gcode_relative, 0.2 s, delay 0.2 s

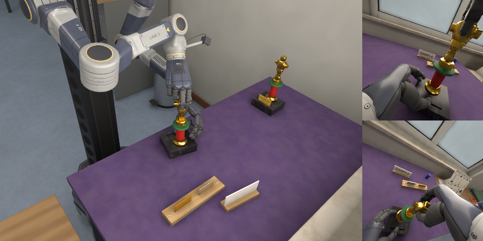R 441 -3 219, 0 0 -100, 79 -61 0, 21, tips 15 29 124, 23 65 125, 6 65 126, -10 43 56, -22 41 51. L 428 33 50, 25 -79 -56, -97 -23 -12, 52, tips 16 -13 124, 24 -80 126, 6 -80 125, -10 -40 66, -21 -39 60. Base. Camera 910 -579 774, -48 59 -65, 75 66 5

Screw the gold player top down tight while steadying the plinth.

T1 G91 G1 X0.7 Y-0.8 Z2.0 A0.1 B-0.1 C1.4 S7.7
T1 M100 (thumb) -3.2 -25.9 10.5
T1 M100 (index) 1.6 13.0 4.4
T1 M100 (middle) 0.4 13.9 6.3
T2 G91 G1 X0.0 Y0.0 Z0.0 A0.0 B0.0 C0.0 S55.6
